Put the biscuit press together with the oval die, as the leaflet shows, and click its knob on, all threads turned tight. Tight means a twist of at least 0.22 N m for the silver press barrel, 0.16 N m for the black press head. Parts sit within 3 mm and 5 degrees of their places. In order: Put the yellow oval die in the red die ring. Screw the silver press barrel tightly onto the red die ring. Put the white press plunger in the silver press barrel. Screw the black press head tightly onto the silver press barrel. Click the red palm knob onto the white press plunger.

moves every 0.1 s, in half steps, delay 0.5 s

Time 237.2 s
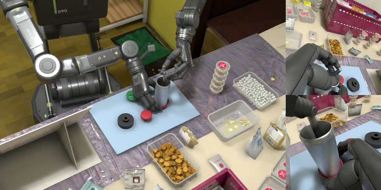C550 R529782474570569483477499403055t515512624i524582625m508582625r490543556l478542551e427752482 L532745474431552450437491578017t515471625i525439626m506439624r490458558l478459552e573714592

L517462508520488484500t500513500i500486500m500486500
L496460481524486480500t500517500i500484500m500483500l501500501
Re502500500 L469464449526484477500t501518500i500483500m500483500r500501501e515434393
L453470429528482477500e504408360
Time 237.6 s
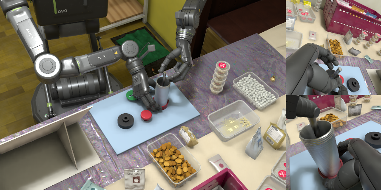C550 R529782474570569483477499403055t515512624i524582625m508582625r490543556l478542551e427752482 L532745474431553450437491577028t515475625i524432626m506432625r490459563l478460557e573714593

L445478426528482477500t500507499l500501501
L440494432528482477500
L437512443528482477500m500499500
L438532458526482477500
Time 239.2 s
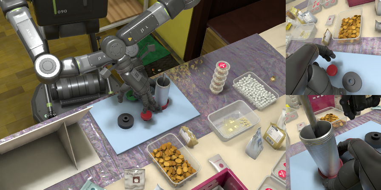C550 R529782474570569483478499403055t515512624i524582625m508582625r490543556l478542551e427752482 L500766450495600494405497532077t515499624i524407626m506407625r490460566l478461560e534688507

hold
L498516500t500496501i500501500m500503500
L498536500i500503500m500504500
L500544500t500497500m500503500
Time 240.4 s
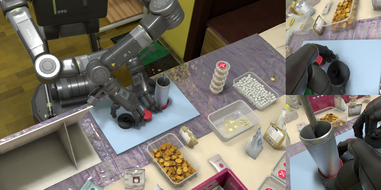C550 R529782474570569483478499403055t515512624i524582625m508582625r490543556l478542551e427752482 L498781450500600500404500528063t515490624i524411626m506413625r490460565l479461559e529699501

L498498500500502500500t500494500i500505500m500506500
Lt500489500i500511500m500511500
Lt500489500i500511500m500511500
Lt500495500i500501500m500502500
Ri499484498m498482496 Lt501482498i499505500m500506499r500500498l500499498
Lt502468493i499512498m499513496r500500497l501500497
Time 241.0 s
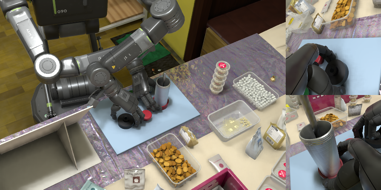C550 R529782474570569483478499403055t515512624i524582625m508582625r490543556l478542551e427752482 L498782450500600500404500527069t515495624i524411626m506411625r490459566l479461559e529700501

Lt503464491i498517497m499517495l501500497
Lt503463490i498521496m499521494r500500497l501499498
Lr500500497l501500498
L500496502t502465490i499519497m500519495l500500498
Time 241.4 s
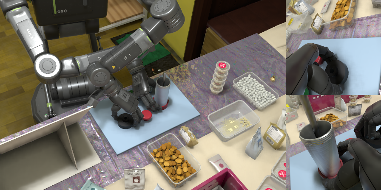C550 R529782474570569483478499403055t515512624i524582625m508582625r490543556l478542551e427752482 L498782450500600500404500528056t515489625i524418626m506418626r490459566l479461559e529700501

L500486502500502500500t502468492i499517498m501517496r500500497l500500498
L502470502500504500500t501472494i499514499m501514497l500500498
L512444503500508500500t501476495i499512499m500513498r500499497l500499498
L526422505500512500500t500478496i499511499m500511498l500499498
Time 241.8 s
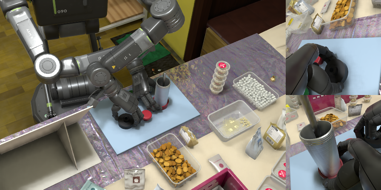C550 R529781474570569483478499403055t515512624i524582625m507582625r490543556l478542551e427752482 L498782450500600500404500528052t515486625i523419625m505419625r490460562l479460556e529700501

L540408506500516500500t500481497i499510499m500511498r500499498
L547404509500516500500r500499498l500499499e549444551
L551404509500516500500t501480497l500499499e547444555
L551402509500516500500t502476495i499512498m500513497r500499499
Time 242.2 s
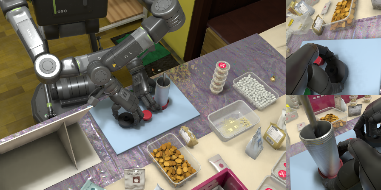C550 R529781474570569483478499403055t515512624i524582625m507582625r490543556l478542551e427752482 L498778450500600500405500530052t515486625i524419626m506419625r490460559l479460553e531697503

L551404511500516500500t502472494i499514498m500515496r499499499
L550408519500516500500t502470493i499515498m500516496
L553418535500516500500
L555432556500518500500t503470493r500499500e554482584
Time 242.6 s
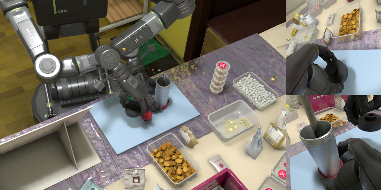C550 R529781474570569483478499403055t515512624i524582625m507582625r490543556l478542551e427752482 L507760451500600500408500540053t514487624i524419626m506419625r490458557l478459552e541686513

L553452574500518500500e559490596
L548468583500516500500t503472494i498514498m499515496
L535490570502512498500t502474495i498513499m499514497
L521508546502510498500t502476495i498512498m500513497
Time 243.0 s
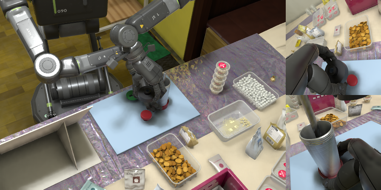C550 R529781474570569483478499403055t515512624i524582625m507582625r490543556l478542551e427751482 L518741454499600500414499550052t514486624i524419625m507419625r490458556l478458551e551679526

L508510521t502477496i499512499m500512498
L501504506
Lt501477496i499511499
hold
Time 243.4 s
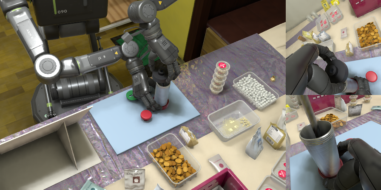C550 R529781474570569483478499403055t515512624i524582625m507582625r490543556l478542551e427752482 L528733469499600499420500560052t515486624i524419625m506419625r490457556l478458551e562680545

L498498502m500512497
Lt501475495i499513498m500513497
Lt501473495m500514497
L498498502
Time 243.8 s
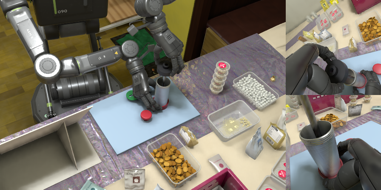C550 R529781474570569483478499403055t515512624i524582625m507582625r490543556l478542551e427752482 L531735473500600500422500563053t515486624i524419625m506419625r490457556l478458551e564681547

hold
hold
L498512502500500498500
L498526502500500496500
L498530502500502496500
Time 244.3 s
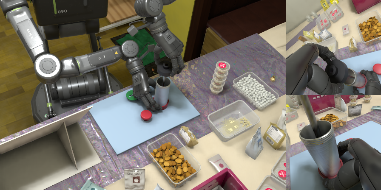C550 R529781474570569483478499403055t515512624i524582625m507582625r490543556l478542551e427752482 L531735473500600501422500563052t515486624i524419625m506419625r490457556l478458551e564681547

L496520502
L498512502500500498500
L498510502
L498508502
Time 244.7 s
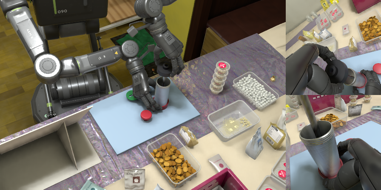C550 R529781474570569483478499403055t515512624i524582625m507582625r490543556l478542551e427752482 L531738473501600501422500563052t515486624i524419625m506419625r490457556l478458551e564682547

hold
L498498500
hold
hold
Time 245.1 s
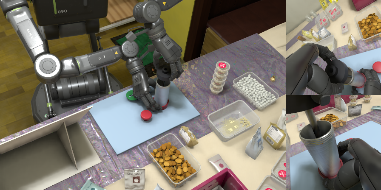C550 R529781474570569483478499403055t515512624i524582625m507582625r490543556l478542551e427752482 L531741473502600501422501563052t515486624i524419625m506419625r490457556l478458551e564683545

hold
L498518502
L498536502t503474495e503512494
L498540502e501512492
L496530500e501510492
L496522502e502508496
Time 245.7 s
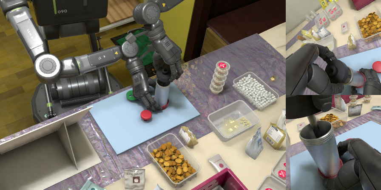C550 R529781474570569483478499403055t515512624i524582625m507582625r490543556l478542551e427752482 L531742473502600501422501563052t515486624i524419625m506419625r490457556l478458551e564684545

L498516502
L498508502
hold
hold
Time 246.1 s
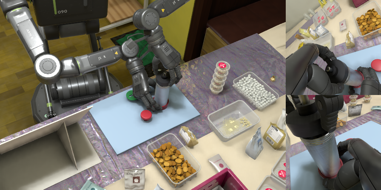C550 R529781474570569483478499403055t515512624i524582625m507582625r490543556l478542551e427752482 L530749473502600501422501563052t516487624i524419625m506420625r490457556l478458551e564686544

L500500502500542500500
L500502502500584500500
L502502504498606500500e542542601
L500502504498604500500t501474495i499512499m500513497
L498502502500600500500
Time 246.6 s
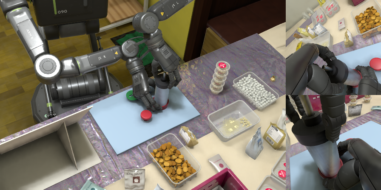C550 R529781474570569483478499403055t515512624i524582625m507582625r490543556l478542551e427752481 L530751473502600501422501563052t516487624i524419625m506420625r490457556l478458551e564687543

L498502502500592502500
L500502502500586502500
L500502502498582502500
L500500502498582502500
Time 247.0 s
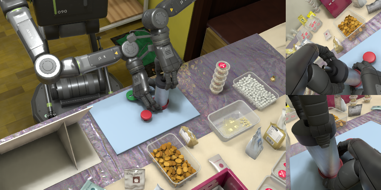C550 R529781474570569483477499403055t515512624i524582625m507582625r490543556l478542551e427752482 L531751473503600500466501594052t516487624i524419625m506420625r490457556l478458551e571693559

Re502502502 L500500502500586502500t500473495i499513499e504532482
L500502502500592500500e500542460
L498502502500598502500
L500500502500602502500
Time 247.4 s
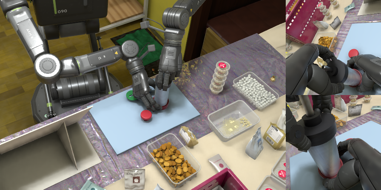C550 R529781474570569483478499403055t515512624i524582625m507582625r490543556l478542551e427752482 L531752473502600499527501596052t516486624i524419625m506419625r490457556l478458551e573699566

L500500500500608502500
L498500500500612500500
L498500500500612500500e462500398
L498502500500610500500e455488403
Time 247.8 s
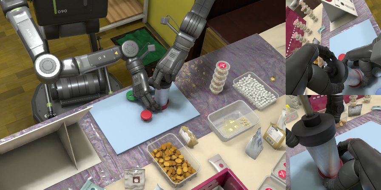C550 R529781474570569483477499403055t515512624i524582625m507582625r490543556l478542551e427752481 L531752473501600498577501564052t515486624i524419625m506419625r490457556l478458551e573705559

L498500500502610500500
L498500500502610500500e448492414
L498500500502612500500e447484424
L498500500500610500500e448462439
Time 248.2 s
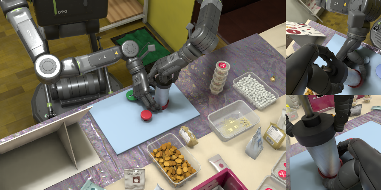C550 R529781474570569483477499403055t515512624i524582625m507582625r490543556l478542551e427752482 L531752473499600497600501495052t514486624i524419626m506419625r490457556l478458551e568707542

L498500500500594498500t503474495i498513498e452448455
L500498502502554498500
L500500502502520498500
Le494494495
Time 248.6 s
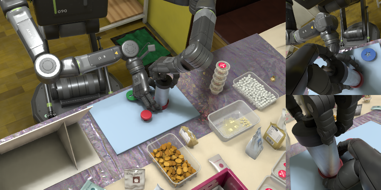C550 R529781474570569483477499403055t515512624i524582625m507582625r490543556l478542551e427752482 L531752473497600499569501428052t514486624i524419626m506419625r490457556l478458551e559704525

hold
hold
Lt502477496i499511499m500512497
L498500502500502500500t501490499i500505500m500505499
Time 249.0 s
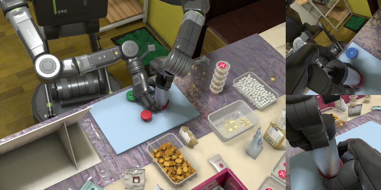C550 R529781474570569483478499403055t515512624i524582625m507582625r490543556l478542551e427752482 L531752473497600501524501403052t515486624i523419625m506419625r490457556l478458551e553697520

Lt500501500i500499500m500499500
L498500500500494500500t500501500i500499500
L500500500500454500500t500501500i500498500m500498500
Rt501533492i498483498 L500498502500414500500t500502500i500498500m500498500e531510531
L500498502500390500500t500505500i500496500m500496500
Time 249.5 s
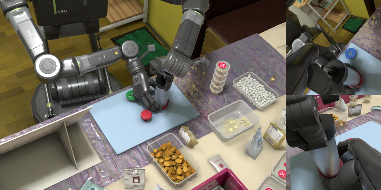C550 R529781474570569483477499403055t515512624i524582625m507582625r490543556l478542551e427752482 L531752473498600501523501403053t515487624i523419625m506419625r490457556l478458551e552696520

L498496502500386500500t500506500i500494500m500494500r500500503l500500503e549502569
L498496502500386500500i500496500m500496500r500502506l500501504
L498496502500384500500i500499500m500499500r500501504l501503504e551498596
L498496504498384500500t501500500i500501500r500502505l501502505
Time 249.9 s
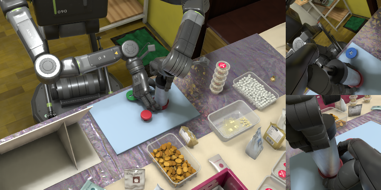C550 R529781474570569483478499403055t515512624i524582625m507582625r490543556l478542551e427752482 L531752473498600500549501413058t515489624i523416625m506416625r490457556l478458551e556697523

L496494504498386500500r500501504l500500503e540494602
L496496502498386500500r500502503l500500503
L496496500498390502500r500500502
L498496502498400502500r500500502e513490576
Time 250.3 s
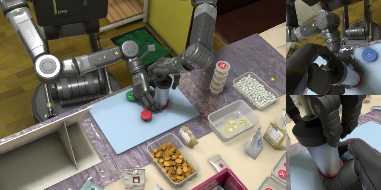C550 R529781474570569483477499403055t515512624i523582626m507582625r490543556l478542551e427752482 L531753473499600499593501464068t514494624i523411626m506411625r490458560l478459554e565698538

L498496502498410500500l501500501
L496496502498416500500
L496496502498422500500
L496496502500424500500e501500510
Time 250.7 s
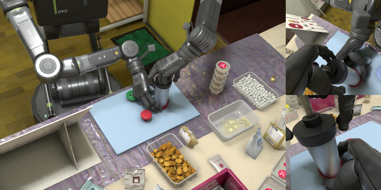C550 R529781474570569483478499403055t515512624i523582626m507582625r490543556l478542551e427752482 L531752473500600498587500550067t515494624i523412626m506412625r490460565l478461559e572697557

L496498500500424500500e503514494
L498498500500418498500e504526478
L498498500500414498500e500522460
L498496500500404498500
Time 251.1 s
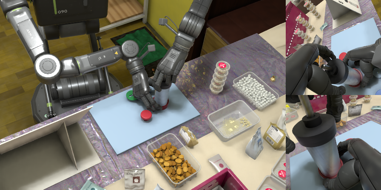C550 R529781474570569483478499403055t515512624i523582626m507582625r490543556l478542551e427752482 L531752473501600498549501587067t515494624i523412626m506412625r490460566l479461559e572693566

L498496500498394500500
L496496500498386498500
L498498500500386498500e450458393
L498498500502386498500e440456394
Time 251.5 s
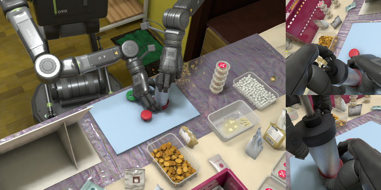C550 R529781474570569483477499403055t515512624i523582626m507582625r490543556l478542551e427752482 L531752473502600499497501600067t515494624i523412626m506412625r490460566l479461559e573697562

L500496500502384498500
L498496502502384498500e433468411
L496498502502384498500e429456427
L496496502502408498500e445464450
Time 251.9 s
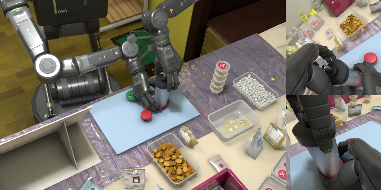C550 R529781474570569483477499403055t515512624i523582626m507582625r490543556l478542551e427752482 L531752473502600500430502572067t515494624i523412626m506412625r490460566l479461560e566691544

L498496502502452500500
L500496502
hold
L498498502500500500500
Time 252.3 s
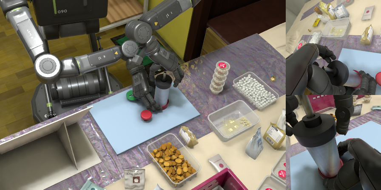C550 R529781474570569483477499403055t515512624i523582626m507582625r490543556l478542551e427752482 L531752473501600502401501490067t515494624i523412626m506412625r490460566l479461560e554683527

hold
hold
L498498500t500497500i500502500m500503500
L498498500500502500500t500491500i500508500m500508500
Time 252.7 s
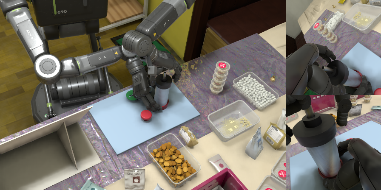C550 R529781474570569483477499403055t515512624i523582626m507582625r490543556l478542551e427752482 L531752473501600503405501469067t515494624i523412626m506412625r490460566l479461560e550682524

Lt500495500i500510500m500510500
Lt499500500i500505500m500505500
Lt499500500i501500500m500501500
L498498502500508500500t501485499i500505500m500505499r500500498l500500499
L498498502500544500500t502470495i499513498m500512497r500500497l500500497e514492521
L498498502500584500500t503461491i498519497m500517495
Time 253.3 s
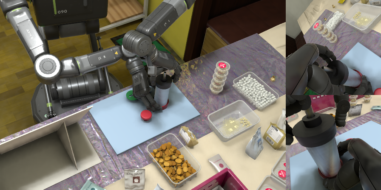C550 R529781474570569483478499403055t515512624i523582626m507582625r490543556l478542551e427752482 L531752473500600503405501470056t515490624i523419626m506419626r490460566l479461560e550682524

L500498502500608500500m500517495r500500497e547494569
L500498502498614500500t502462490i498520496m500519494r500500497l501499498
L498498502498616500500t502464491m500518495l501499498
L498498502500614500500t501468493i499517497m500516496r500500497l501499498e560532602
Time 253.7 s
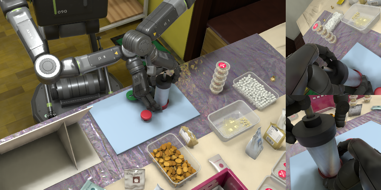C550 R529781474570569483478499403055t515512624i523582626m507582625r490543556l478542551e427752482 L531752473501600503402501481053t515488624i524420626m506420625r490460565l479461558e551681525

L500498502500614500500t501472495i499514498m500513497l500500498
L500498502500614500500t500476496i499512499m500511498r500499497l500500498
L500498502498604502500t500480497i499510499m500510498l500500498e533548588
L500500502498594502500t500483498i499509499m500509499r500499498l500499498
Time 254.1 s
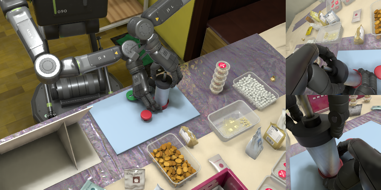C550 R529781474570569483477499403055t515512624i523582626m507582625r490543556l478542551e427752482 L531752473502600501416501555052t516487624i524420625m506421625r490460561l479460555e562683541

L498500502500588502500t500484498m500508498r500499498
L498498500500586502500t500481498i498511499m500510498
L500498500500582502500t500476496i498513498m500513497r499499499l500499499e511542509
Re500500502 L500498502500582502500t501473495i498515498m500514497r499499499e509550493
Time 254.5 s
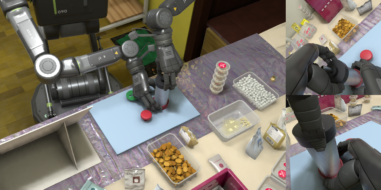C550 R529781474570569483477499403055t515512624i523582626m507582625r490543556l478542551e427752482 L531752473503600499486501599053t516488624i524420626m506420625r490459558l479459553e571691560

L500498502502586502500t501471494e504552476
L500498502502590502500r500499499e500542460
L498500502502598502500t501472495
L498498502500608502500t500473495i499515498
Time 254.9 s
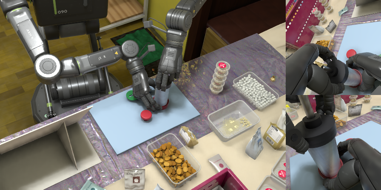C550 R529781474570569483477499403055t515512624i523582626m507582625r490543556l478542551e427752482 L531752473502600498538501593053t516488625i524420626m506421625r490458557l478458551e573698566

L498498500502616502500t500475495i499514498m500513497
L498498500502616500500
L498498500500616500500t501477496i499513498m500512497e458496395
L498498502500614500500e452484401
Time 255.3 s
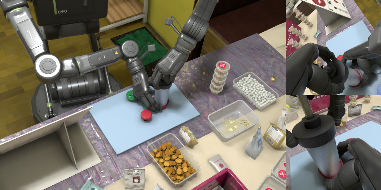C550 R529781474570569483477499403055t515512624i523582626m507582625r490543556l478542551e427752482 L531752473500600497584501554052t516487624i524420626m506420625r490457556l478458551e573706559

L498498500500614500500t501478496i499512498
L498498500500614498500m500511497e446488418
L498498500500614498500e445464430
L498496500500608498500t501476496i498513498m500512497e445436446
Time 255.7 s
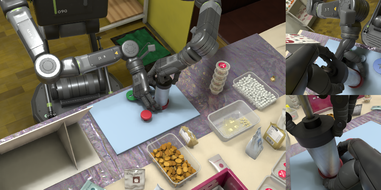C550 R529781474570569483477499403055t515512624i523582626m507582625r490543556l478542551e427752482 L531752473497600498594502467052t515488624i524420626m506420625r490457556l478458551e568707540

L498496500500570498500t501474495i498514498m500513497
L500496502500528498500t501473495e483476486
Lt501472495
L498496502500500500500
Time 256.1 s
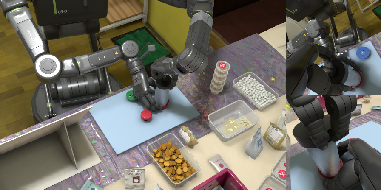C550 R529781474570569483477499403055t515512624i523582626m507582625r490543556l478542551e427752482 L531753473497600500543501410053t515488624i524420625m506421625r490457556l478458551e557703524

Lt502473495
Lt501486499i500507500m500507499
L498496500500502500500t501500500i500500501m500501500
Lt500501500i500499500m500499500
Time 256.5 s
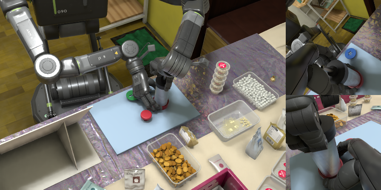C550 R529781474570569483477499403055t515512624i523582626m507582625r490543556l478542551e427752482 L531753473498600501522501403052t515488624i524420625m506421625r490457556l478458551e553696520

Lt500501500i500499500m500498500
L498498502500476498500t499502500i500498500m500498500
L498498502500434498500t499502500i500498500m500498500
L500498502500400500500t500505500i499493500m500494500r500501504l501502502e538506544
L500498502500386500500t500504500i500495500l500501503
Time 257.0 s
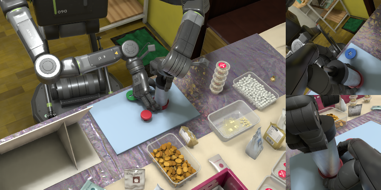C550 R529781474570569483477499403055t515512624i523582626m507582625r490543556l478542551e427752482 L531752473497600501522502402056t515490624i524419626m506419626r490457556l478458551e553697520

L498498502498384500500t500502500r500502507l501502506e553502578
L498498502498384500500l500501503
L498496502498384502500r500500504e549498595
L498496502500386502500r500500502l500501503
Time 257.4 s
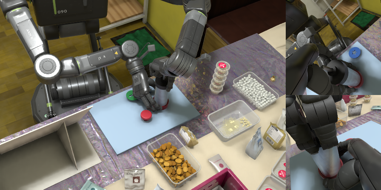C550 R529781474570569483478499403055t514512624i523582626m507582625r490543556l478542551e427752482 L531753473498600500556501417061t515492624i524416626m506416626r490457556l478458551e557698524

L498496502500384500500r500500502l501501503e536496602
L498498504498384500500
L496496502498392500500r500500502l500500502e516490584
L496496502498404500500l500500501
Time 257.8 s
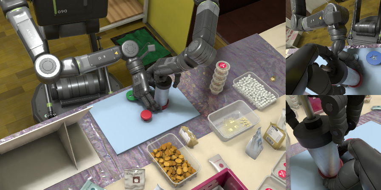C550 R529781474570569483478499403055t514512624i523582626m507582625r490543556l478542551e427752482 L531753473499600498599501483067t515494624i524412626m506412626r490459563l478460556e567698541

L496498500498414500500
L496496502498420500500
L496498502498422500500r500501500e502494520
L496498502500424500500e504508504
